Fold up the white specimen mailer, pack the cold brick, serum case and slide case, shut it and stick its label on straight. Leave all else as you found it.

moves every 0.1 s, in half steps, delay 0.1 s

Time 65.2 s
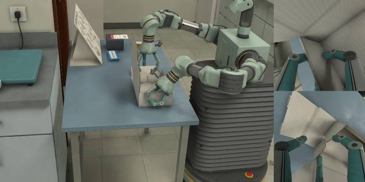C529 R516698672497600497519497402078t500453646i542523646m461523646e543651738 L518712605435575487496514599009t500518632i505491632m493492633e597657557

Ri507503503 Li497506496
L502496497m506506494
Rm494502501 Li498506496
Lt500496497
L502496497508504499500i498506497
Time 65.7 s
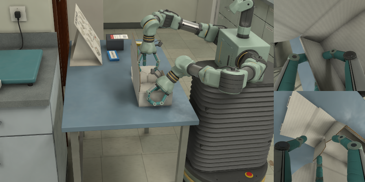C529 R516698672496600497519497402078t500453646i541523647m460523647e543651738 L518712605435575487496514599010t500518632i505491632m492492633e597657557

L502494497515500491500
Rm494502501 L502492497518494486500t500493497i496507497m508507494
Ri508504502 L501490498518494483500
L501492498514494488500t500493496i495508495m507507494
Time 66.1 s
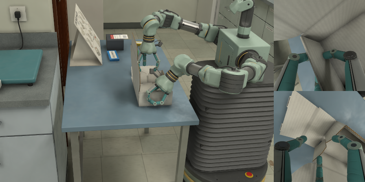C529 R516698672497600497519498402079t500453646i541523647m459524647e543651738 L519711605439579489493509599008t500519632i505493632m493493633e597657557

Rm495501501 L500494500509498492500i496506496m506506495
Lt500496497i498504497m503504497
Rm496500500 Lt500496498i498504498m502503498
Lt500496498i499503499
